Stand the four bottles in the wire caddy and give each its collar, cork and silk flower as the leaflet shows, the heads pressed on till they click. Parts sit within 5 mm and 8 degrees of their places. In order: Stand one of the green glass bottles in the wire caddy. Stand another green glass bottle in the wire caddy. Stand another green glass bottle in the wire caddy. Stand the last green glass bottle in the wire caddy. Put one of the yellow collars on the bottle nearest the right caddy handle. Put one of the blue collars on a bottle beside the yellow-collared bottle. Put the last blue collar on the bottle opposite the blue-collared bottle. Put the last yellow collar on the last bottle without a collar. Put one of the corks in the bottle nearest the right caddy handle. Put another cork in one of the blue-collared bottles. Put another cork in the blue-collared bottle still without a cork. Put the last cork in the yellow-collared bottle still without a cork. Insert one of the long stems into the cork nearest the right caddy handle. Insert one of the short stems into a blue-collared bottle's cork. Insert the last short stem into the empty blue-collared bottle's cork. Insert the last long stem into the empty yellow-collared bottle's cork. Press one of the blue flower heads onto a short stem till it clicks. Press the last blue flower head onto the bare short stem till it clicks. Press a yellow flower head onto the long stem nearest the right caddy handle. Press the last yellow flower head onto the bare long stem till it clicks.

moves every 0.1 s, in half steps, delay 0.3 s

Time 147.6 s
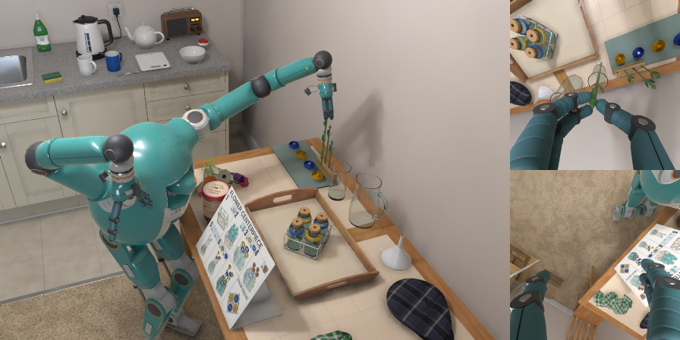C537 R419738514499600500547500588127t500425646i512574647m488574647e356708543 L579760697519598490506509599004t500509644i512488644m488490647e512745730

L498496392500512500500e525480439
L500498392499512502500e522484434
L502502391497512501500
L502500391498512499500
L498504392500512500500
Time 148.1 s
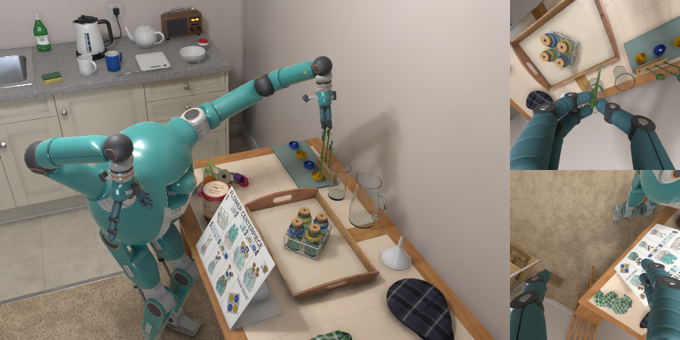C537 R419738514500600500547500588127t500425646i512574647m488574647e356707543 L575755669517598488518509598004t500509644i512488644m488490647e517737717

L494508391500514500500
L491510394500514500500
L488512395500512500500
L484518396498512499500
L480520401498512499500
